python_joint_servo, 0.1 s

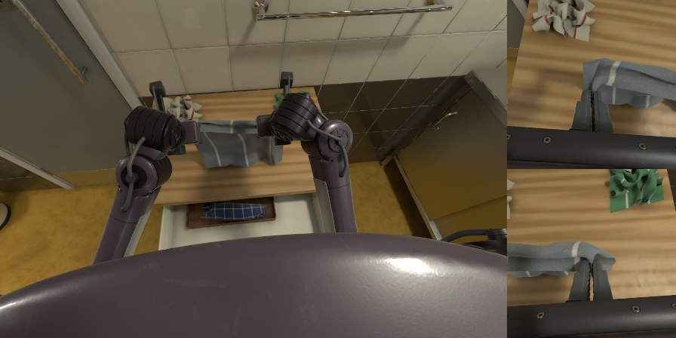R joints 4 -3 -12 127 -47 -102 55, 478 -105 332, 55 0 -83, 0 -100 0, 4. L joints 4 16 -24 131 8 -98 21, 478 137 331, 55 0 -83, 0 -100 0, 2. Torso joints 769. Base. Camera 119 -7 786, 47 -5 -88, -11 -99 0
right.servo_j([0.066, -0.058, -0.202, 2.217, -0.817, -1.777, 0.958])
right.gripper.move(0.004)
left.servo_j([0.071, 0.277, -0.418, 2.283, 0.137, -1.705, 0.362])
left.gripper.move(0.002)
torso.move(0.769)
base.move(0.000, 0.000, 0.000)

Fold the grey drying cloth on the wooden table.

right.servo_j([0.100, -0.045, -0.194, 2.146, -0.810, -1.745, 0.961])
left.servo_j([0.091, 0.242, -0.403, 2.211, 0.135, -1.682, 0.333])
left.gripper.move(0.003)
